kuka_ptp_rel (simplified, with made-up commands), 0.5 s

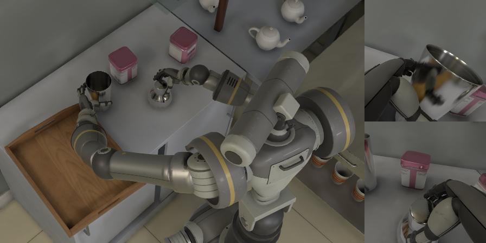R joints 45 11 -44 79 22 -51 54, 662 41 89, 3 50 -87, 100 -4 1, 71, tips 13 -2 104, 18 81 106, 3 81 105, -10 82 102, -23 82 89. L joints 66 41 -93 50 -131 -26 -73, 732 266 88, 40 -85 -35, -91 -42 0, 81, tips 13 23 96, 18 -102 97, 3 -102 97, -11 -103 94, -24 -99 77. Torso joints 234. Camera -335 620 1715, 43 -30 -85, -47 -88 8

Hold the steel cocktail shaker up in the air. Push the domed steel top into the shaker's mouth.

R: PTP_REL {A1 -0.01, A2 -0.05, A3 -0.01, A4 -0.21, A5 0.01, A6 0.18, A7 -0.05}
R: GRIP(64.5)
R: SET_thumb({thumb_x -0.1, thumb_y 4.3, thumb_z 0.0})
R: SET_index({index_x 0.1, index_y -2.9, index_z 0.0})
R: SET_middle({middle_x 0.0, middle_y -4.2, middle_z 0.0})
R: SET_ring({ring_x 0.0, ring_y -3.6, ring_z -0.1})
R: SET_little({little_x -0.7, little_y -2.5, little_z 1.0})
L: PTP_REL {A1 -0.16, A2 -0.34, A3 0.53, A4 0.31, A5 0.33, A6 0.63, A7 -0.77}
L: SET_thumb({thumb_x -0.1, thumb_y -3.9, thumb_z 2.9})
L: SET_index({index_x 0.1, index_y 4.4, index_z 3.9})
L: SET_middle({middle_x 0.0, middle_y 3.5, middle_z 2.5})
L: SET_ring({ring_x 0.0, ring_y 2.9, ring_z 2.4})
L: SET_little({little_x 0.0, little_y 3.3, little_z 2.5})
